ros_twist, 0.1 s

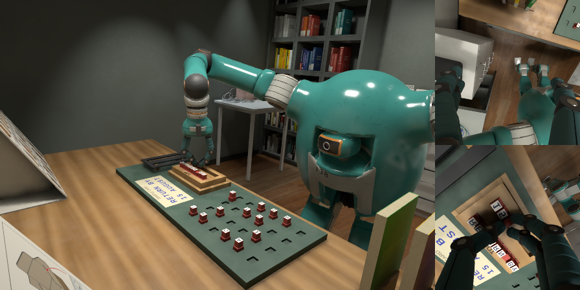R 379 -351 66, -9 -2 -100, -73 68 5, 3, tips 0 -11 144, 12 13 146, -12 5 145. L 329 277 322, 0 -1 -100, -1 -100 1, 126, tips 0 75 145, 12 -74 147, -12 -74 147. Base. Camera 1002 219 376, -75 -60 -29, -63 77 4

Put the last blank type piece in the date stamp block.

right_twist: {linear: {x: -0.002, y: 0.000, z: -0.009}, angular: {x: 0.00, y: 0.00, z: 0.00}}
right_gripper: {position: 0.000}
right_thumb: {thumb_x: 0.000, thumb_y: 0.000, thumb_z: 0.000}
right_index: {index_x: 0.000, index_y: 0.000, index_z: 0.000}
right_middle: {middle_x: 0.000, middle_y: 0.000, middle_z: 0.000}
left_twist: {linear: {x: 0.000, y: 0.000, z: 0.000}, angular: {x: 0.00, y: 0.00, z: 0.00}}
left_gripper: {position: 0.126}
left_thumb: {thumb_x: 0.000, thumb_y: 0.000, thumb_z: 0.000}
left_index: {index_x: 0.000, index_y: 0.000, index_z: 0.000}
left_middle: {middle_x: 0.000, middle_y: 0.000, middle_z: 0.000}
cmd_vel: {linear: {x: 0.000, y: 0.000}, angular: {z: 0.00}}
